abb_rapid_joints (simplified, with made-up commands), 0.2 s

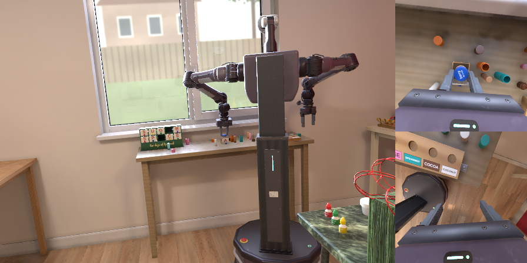R joints 95 51 -117 109 -67 -4 102, 428 -227 121, 0 0 -100, 71 -71 0, 90. L joints 81 78 -114 115 -51 -27 143, 398 361 70, 23 10 -97, 39 -92 0, 34. Torso joints 767. Base. Camera -1686 -47 481, 94 28 -17, 27 -96 -7
T_ROB_R: MoveAbsJ [95.2,50.5,-117.0,109.1,-66.8,-4.4,102.0], v10, fine, tool0;
T_ROB_R: g_MoveTo 90.1;
T_ROB_L: MoveAbsJ [80.7,77.5,-113.8,114.7,-51.2,-27.1,143.5], v10, fine, tool0;
T_ROB_L: g_MoveTo 33.9;
Set_torso [767.2];
Set_base [0.0,0.0,0.0];

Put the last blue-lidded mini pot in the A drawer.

T_ROB_R: MoveAbsJ [95.2,50.6,-117.0,109.1,-66.8,-4.5,102.0], v10, fine, tool0;
T_ROB_L: MoveAbsJ [77.5,75.5,-114.8,112.5,-46.9,-28.6,142.9], v150, fine, tool0;
T_ROB_L: g_MoveTo 29.1;
